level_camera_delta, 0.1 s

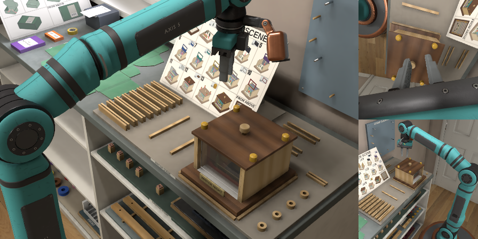R 114 580 1007, -1 100 0, 39 0 92, 28. Base. Camera 875, 0 58 81, 100 1 0

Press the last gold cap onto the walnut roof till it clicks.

done
